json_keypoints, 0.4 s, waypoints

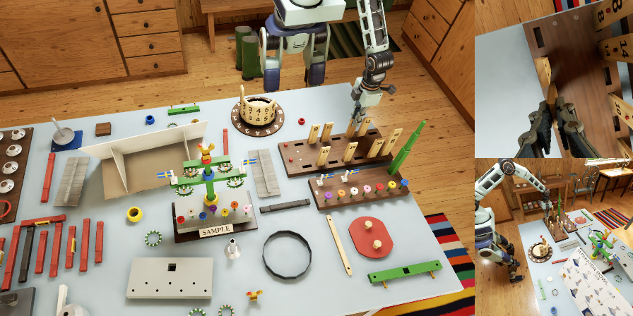R 608 45 101, 1 0 -100, 100 -1 1, 9. Base. Camera 1403 -585 1108, -57 12 -81, 20 98 0
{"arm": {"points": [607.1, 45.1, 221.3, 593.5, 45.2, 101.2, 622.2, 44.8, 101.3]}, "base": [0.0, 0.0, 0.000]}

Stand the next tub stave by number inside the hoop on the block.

{"arm": {"points": [598.5, 45.0, 256.6, 589.4, 45.5, 136.5, 609.3, 44.1, 136.7]}, "base": [-0.1, 0.0, 0.000]}
